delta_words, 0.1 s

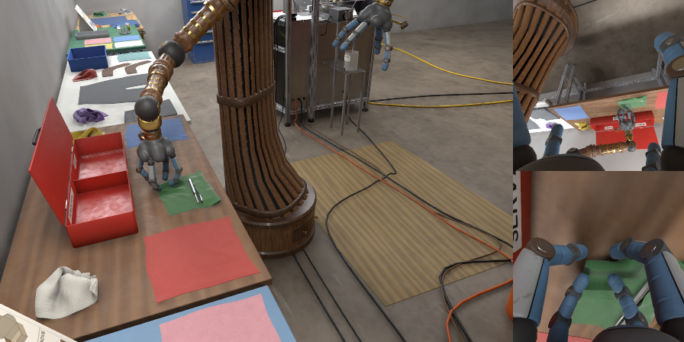R -370 726 1175, 0 100 0, 99 0 -11, 51, tips 0 -36 178, 36 0 178, 0 35 178, -35 0 178. L 373 358 1444, -34 94 -1, 69 25 -68, 195, tips 0 110 179, 146 0 157, 0 -110 179, -146 0 157. Base. Camera 1599, -2 51 86, 100 3 0

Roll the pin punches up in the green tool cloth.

R right 1 down 6 tipaway 0 open 1t500500501i500500501m500501501r499500501 L right 0t500500500i500500501
